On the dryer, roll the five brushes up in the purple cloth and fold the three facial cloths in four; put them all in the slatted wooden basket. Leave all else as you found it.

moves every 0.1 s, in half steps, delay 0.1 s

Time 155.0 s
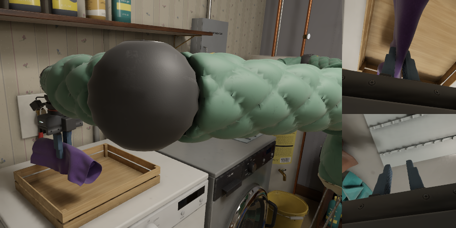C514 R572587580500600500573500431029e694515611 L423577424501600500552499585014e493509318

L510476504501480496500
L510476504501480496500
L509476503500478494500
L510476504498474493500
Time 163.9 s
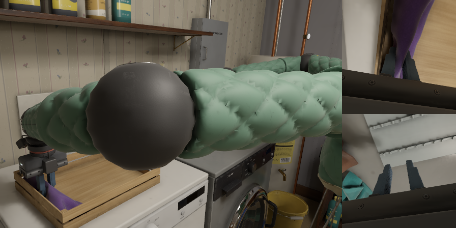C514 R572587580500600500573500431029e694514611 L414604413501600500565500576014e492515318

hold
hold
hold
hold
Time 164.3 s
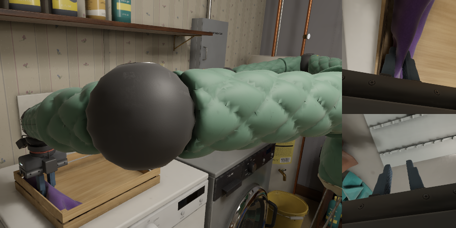C514 R572587580500600500573500431029e694514611 L414604413501600500565500576014e492515318

hold
hold
hold
hold
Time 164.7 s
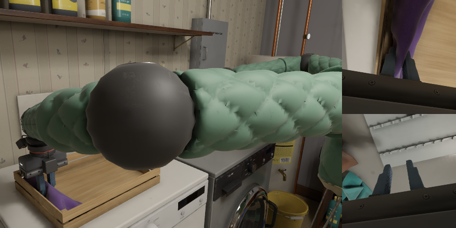C514 R572587580500600500573500431029e694514611 L414604413501600500565500576014e492515318

hold
hold
L503496500500500500510
L503496503499500501514
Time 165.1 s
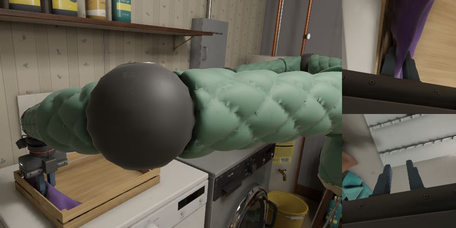C514 R572587580500600500573500431029e694514611 L414604413501600500565500576014e492515318

hold
L506494503500500500509
L506494503
L506494503501500501509
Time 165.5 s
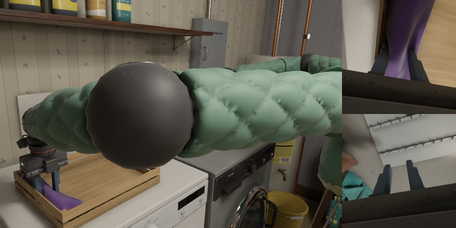C514 R572587580500600500573500431029e694514611 L414604414500600500565500576037e492515318

L507494504
L507496504500498500508
L507496504
L507496507500500500505
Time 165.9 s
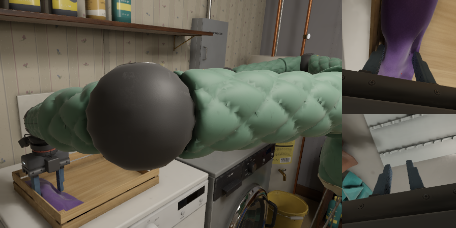C514 R572587580500600500573500431029e694514611 L415604414500600500564500577054e492515318

L509494508
L510494507500500500504
L510496507
L510496507
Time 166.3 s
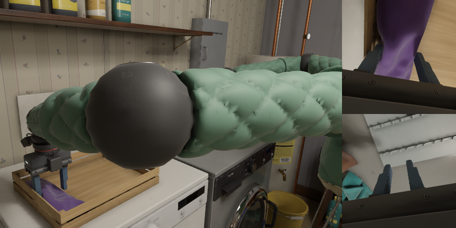C514 R572587580500600500573500431029e694514611 L416604416500600500564500577063e492515318

L510496510
L510494510
hold
L506496503
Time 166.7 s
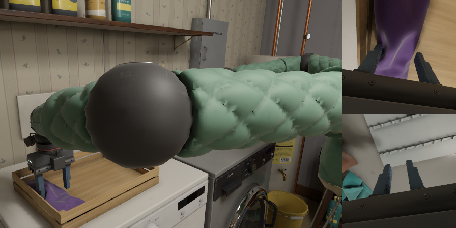C514 R572587580500600500573500431029e694514611 L418604418500600500564500577063e491515319

hold
hold
hold
hold
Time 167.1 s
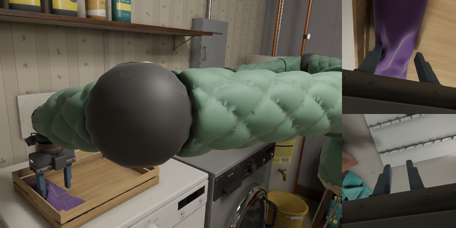C514 R572587580500600500573500431029e694514611 L418604418500600500564500577063e491515319

L503490500500500500503
L503484500499502501505
L503478500
L504476501e493488513
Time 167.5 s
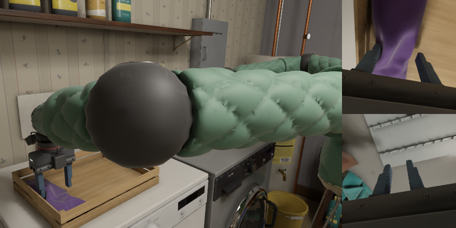C514 R572587580500600500573500431029e694514611 L418602418500600500565500576068e492515319

L503472503
L503468503
L503464503
L503458506
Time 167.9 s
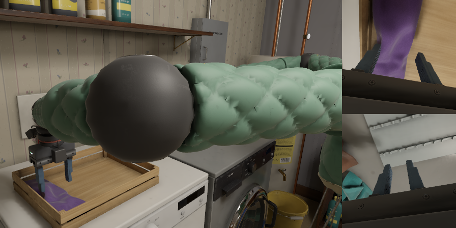C514 R572587580500600500573500431029e694514611 L418597418500600499565501576068e492513318

L505450513
L506444517
L506438520
L506440520e489480523
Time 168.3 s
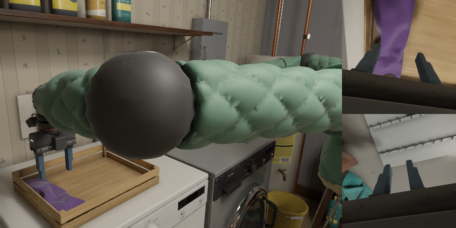C514 R572587580500600500573500431029e694513611 L418587421500600500565501576068e492512319

L506456514
hold
hold
hold
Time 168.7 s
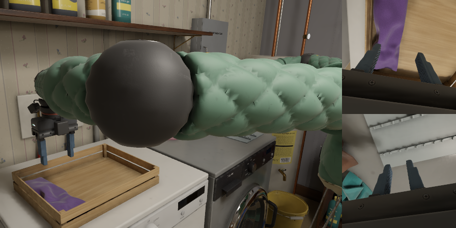C514 R572587581500600500573500431029e694514611 L419581423500600499565501576068e492510320

hold
R471498484501506501503 L519496529501516501497
R441498469501510501500 L534496560501532501493
R422500460500512500500 L543496577500540500500
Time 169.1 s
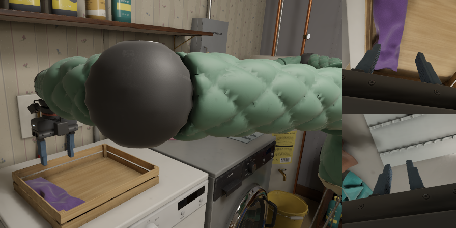C514 R568587578499600500571501430029e687514611 L421581426499600500570500571067e490509322

R425502463500514500505 L540498574499538499497e472482559
R430502464500514500500 L540496571500538500500e475482556
R434498465500514500500 L542492570500538500497e475484559
R437500465500512500500 L540494565500536500500e476490557
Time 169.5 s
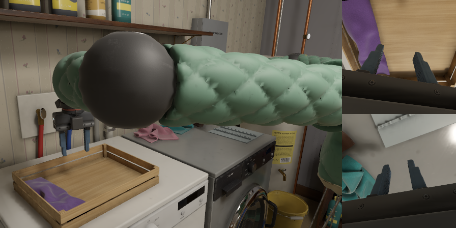C514 R552588571500600500564500423034e670514609 L428581442499600500587501549055e486506331

R440500468501512501500 L539494567501534499497e476490560
R441502469500512503500 L537496565501534499500e476492563
R441502472500512503503 L536496567500536500500e476494566
R446502476500510500500 L534496565501534501500e479490563
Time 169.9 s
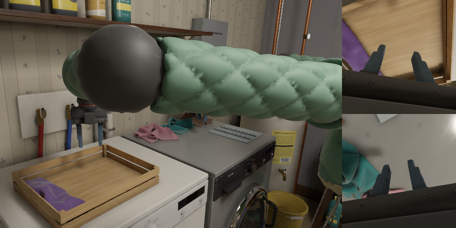C514 R539589564500600500557500418034e656514606 L436581455500600500597500526052e483504340

R451502476500510500500 L534494563501532501495
R454504476501510501500 L533494561500532500500
R457504479500510503500 L533496561500530500500
R460504481499508501500 L530496561500530500500
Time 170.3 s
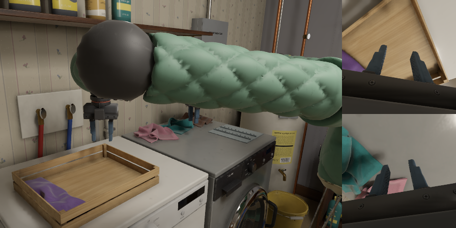C514 R528590560500600501551500414037e645515603 L442581468500600500600500503047e480502350

R463504487500508500500 L530498559500530500496
R466504487500508500500e448506479 L529496560500528500500e485496568
R467504488501510501500 L527498559501528501500e486496570
R468506487501510501500 L529498560501528501500e488498568
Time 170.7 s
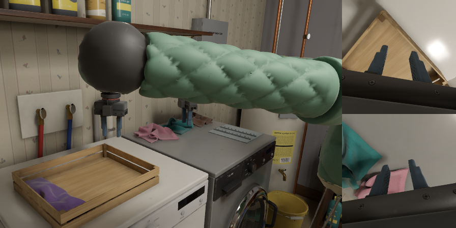C514 R520592557500600500545500411037e637515599 L447581481500600500598500482043e477501361

R470508491500508500500 L527502559500528500496e488504571
R470508491500508500500 L527504559500528500500e489504572
R471510492499508501500 L526506560500528500500
R474512489500508503500 L524506559500526500500
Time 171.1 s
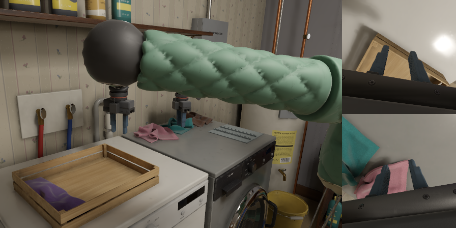C514 R513594555500600500539500408037e630517596 L452582493500600500593500463039e476501372

R479512494501506501500 L523504555500524500500
R481512493500506500500 L523506549501522501500
R484514493500506500500 L521506545501522501497e496508562
R490514496 L520506540500520500500
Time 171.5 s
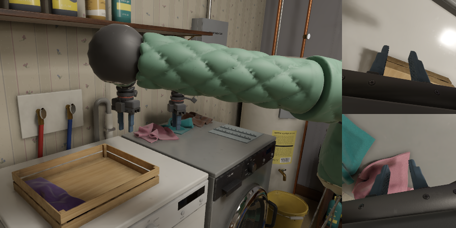C514 R508597553500600500535500406037e626519594 L456584504500600500585500447039e475501382

R494516497 L517504538500516500500
R499516501 L516504532500514500500
R500516500 L515504525501512501500
R503518500 L513506521500512500500
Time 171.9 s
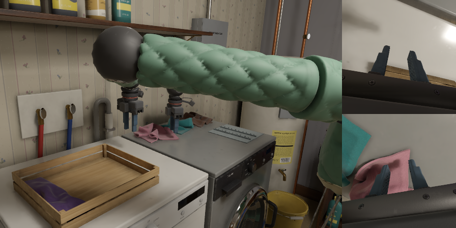C514 R506601553500600500534500406037e625521593 L459586512500600500578500438036e475502388

R504520498 L512506519500510500500
R503522500 L509504517500508500500
R503522500 L509502514501508501500
R503514500 L507500507
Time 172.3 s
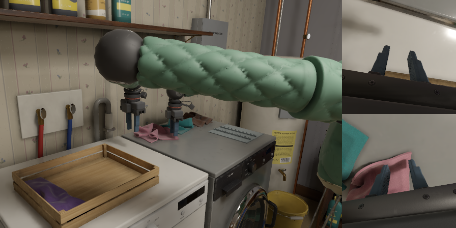C514 R506606553500600500534500406037e624524593 L461588515500600500574500433036e475503392

L506498503
hold
hold
hold
R503496500
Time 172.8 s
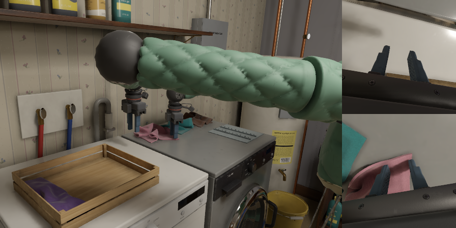C514 R507607553500600500534500406037e624524593 L461588516500600501573501431036e475503392

R504496501
hold
R504496501
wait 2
R501498501
R501500501
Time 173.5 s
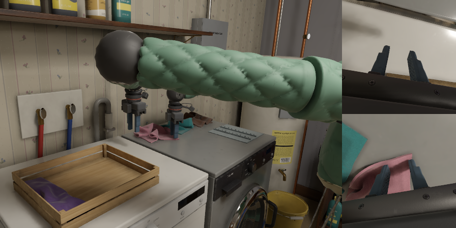C514 R507607553500600500534500406037e624524593 L461588516500600501573501432036e475503392

R502504504
R503504503
R503504500
R503504500
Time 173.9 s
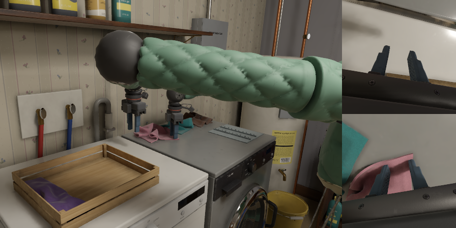C514 R507608554500600500534500406037e624525593 L461588516500600501573501432036e475503392

R503506500
R503506500
R503506500500500500496
R501504501
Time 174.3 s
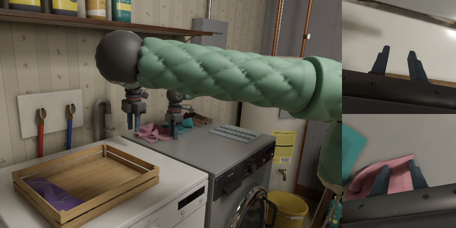C514 R507609554500600501534501406037e624525593 L461588516500600501573501432036e475503392

R502504504
R502506504500500500496
R502504504
R502504504500500500496
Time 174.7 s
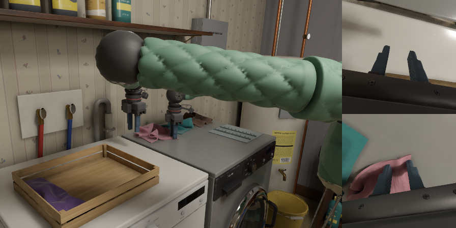C514 R506609554500600501534501406029e624526593 L461588516500600501573501432036e475503392

R502504507
R502504507500500500496
R502504507
R502504504500502500496
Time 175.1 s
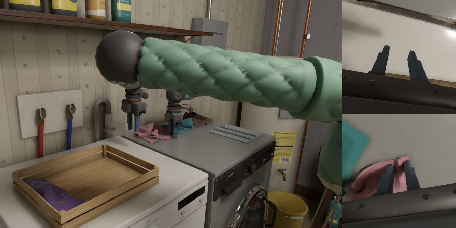C514 R506609555500600500534500406021e624526593 L461588516500600501573501432036e475503392

R502504507
R502504507500500500496
hold
R502504504500500500497
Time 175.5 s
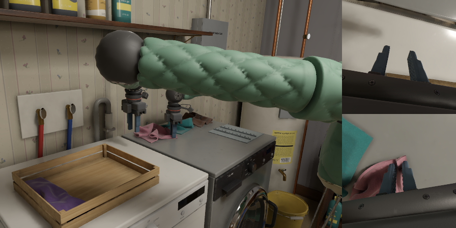C514 R506609556500600500534500406013e624526593 L461588516500600501573501432036e475503392

R502504504
R503504506500500500497
R503506506
R502504504500500500497
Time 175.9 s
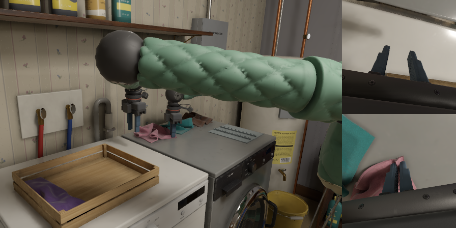C514 R505609557500600500534500406005e624526593 L461588516500600501573501432036e475503392

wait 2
R504506501
hold
R504506501500500500506
hold
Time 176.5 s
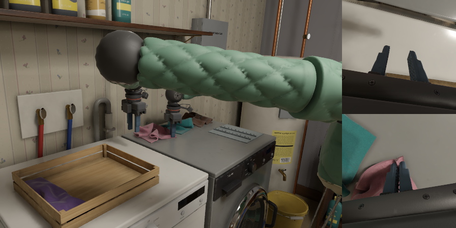C514 R505609557500600500534500406004e624526593 L461588516500600501573501432036e475503392

hold
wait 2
R507492498500498500500 L506498505
R510478498500494500500 L510500510497500500500e501506534
R516474498500490500500 L515502514e503502538
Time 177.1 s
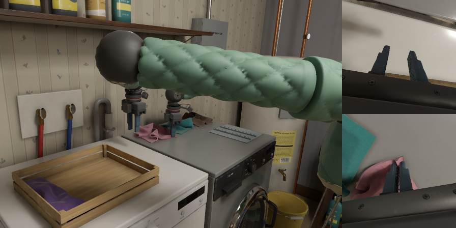C514 R506608557500600500535500406004e625525594 L462589517500600501573501431036e475503394

R517474500500490500500 L517500516
R520482499500488500500 L518500519
R521486498500486500500 L519500523
R525492499500482500500 L522504529500502500500
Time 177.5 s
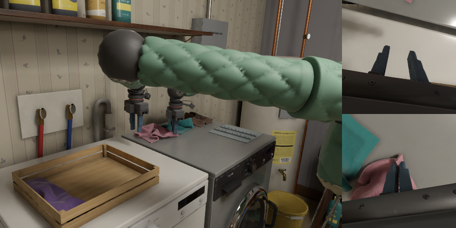C514 R508604557500600500542500409004e628523595 L465589520500600500573500432036e475503398

R527492503500480500500 L525506535
R531492505499480499500 L528506537500502500500
R533492506499480499500 L528506537500504500500e506512555
R531494505500480500500 L527506536e507510554
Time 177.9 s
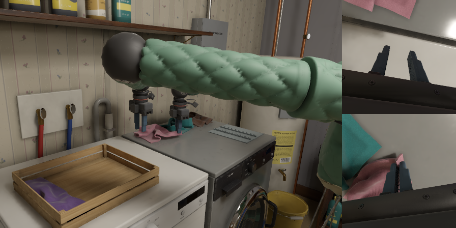C514 R514603558500600500554500416004e633522598 L469591527500600499572499430036e476504405

R530494503500480500500 L527504536
R528496505500482500500 L525506532500502500500
R523496505500484500500 L522506529
R518498504500488500500 L518508522
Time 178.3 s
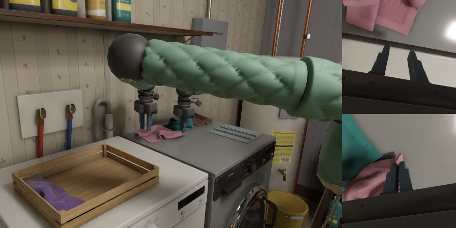C514 R519603559500600500565500424004e637522600 L474593535500600499570499429036e477505412

R516498504500490500500 L515508519
R514496502500492500500 L515508517
R513496501500494500500 L512508514
R508496500500496500500 L507504507
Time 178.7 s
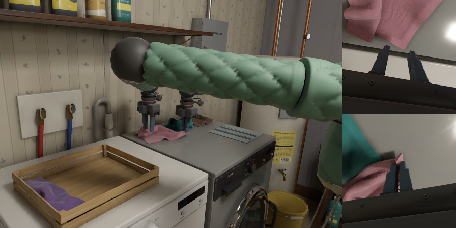C514 R522603560500600500569500428004e640522601 L477595539500600499570499429036e478506416

L503500503
hold
hold
L501506499501514501500e502514516
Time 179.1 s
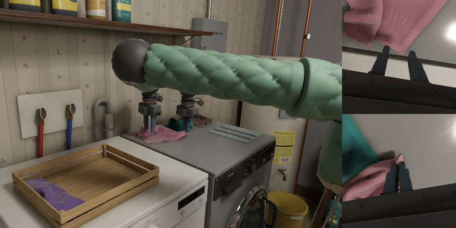C514 R523603560500600500570500429004e640522601 L477596540500600499570499429036e478507417

L501516496501530501500
L501522496500534500500
L500522497500530500500
L501520499501524501500e502524518
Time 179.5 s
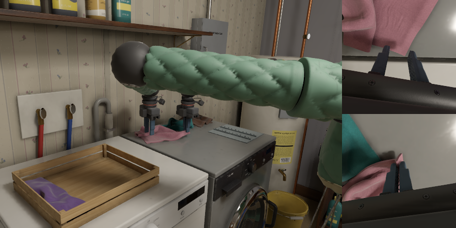C514 R523603560500600500570500429004e640521601 L477600539500600500554500416036e477509417

L501520499501518501500e503516517
L501518499500514500500e503522520
L501518499500510500500e503524520
L501518499
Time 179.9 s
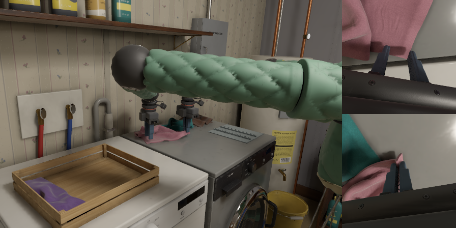C514 R522603560500600500570500429004e640522601 L476605539500600500545500410036e477511417

L503516500500502500500
L503508500
hold
hold
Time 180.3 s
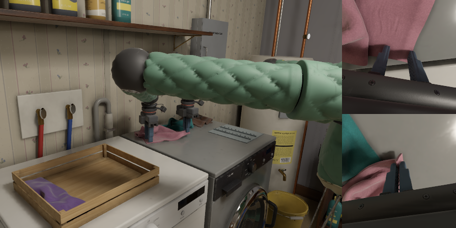C514 R522603560500600500570500429004e640522601 L476608539500600500544500410036e477512417

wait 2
L501498499
L501502499
L504504498
L504504498
L503504500
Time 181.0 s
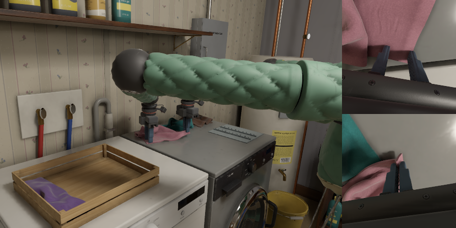C514 R522603560500600500570500429004e640522601 L477609539500600500544500410036e477513417

L501504499
L503504500500500500496
L501504501
L500504503
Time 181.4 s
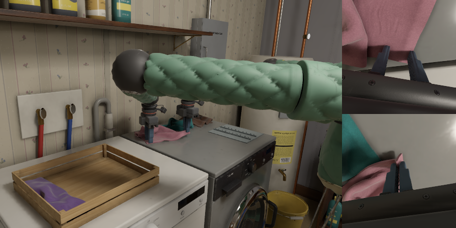C514 R523602560500600500570500429004e640522601 L477609539500600500544500410032e477513418

L500504503500500500496
L499502504
L500502503500500500496
L500504503
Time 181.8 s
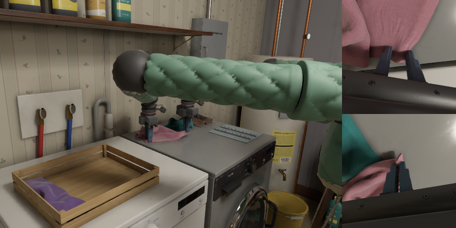C514 R523603560500600500570500429004e640522601 L476609540500600500544500410024e478514418

L500502503500500500496
L500502506
L500502506500500500496
hold
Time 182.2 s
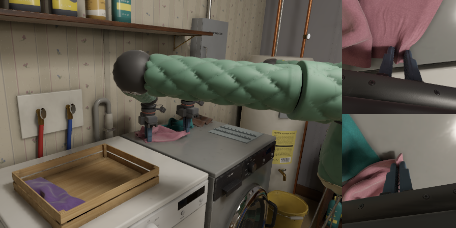C514 R522603560500600500570500429004e640522601 L476609541500600500544500410016e478514419

L500502503500500500496
L499502504
L499502504500500500497
L500502503
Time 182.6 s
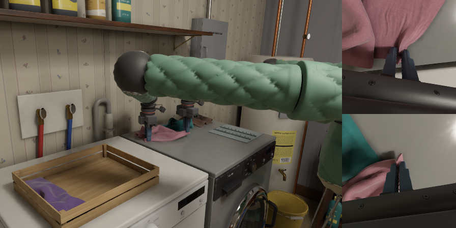C514 R523603560500600500570500429004e640522601 L475609542500600500544500410008e478514420

L500502503500500500497
L500502503
hold
hold
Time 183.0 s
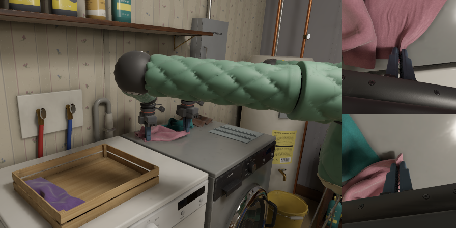C514 R523603560500600500570500429004e640522601 L475609542500600500544500410004e478514421

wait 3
R503496500 L503494497500498503500
R504492501 L505484494500496503500
R507488501 L508478491500494500500
R508486500 L511474488500494500500
R510484498 L514470485500492500500
